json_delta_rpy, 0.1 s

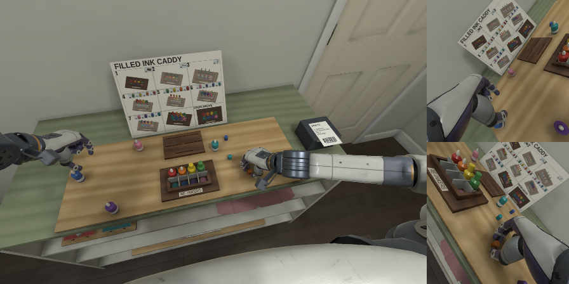R 422 -219 829, 5 2 -100, 91 42 6, 20, tips 15 29 124, 23 64 125, 6 63 126, -10 40 66, -22 39 60. L 502 292 964, 0 0 -100, -91 42 0, 24, tips 15 -19 124, 15 -74 126, 6 -43 74, -10 -40 66, -22 -40 59. Base. Camera 123 -16 1448, 59 -13 -80, -22 -98 0

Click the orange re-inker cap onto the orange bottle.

{"right": {"grip": 0.12, "index": {"index_x": 0.0, "index_y": -1.2, "index_z": 0.0}, "middle": {"middle_x": 0.0, "middle_y": -1.4, "middle_z": 0.9}}}
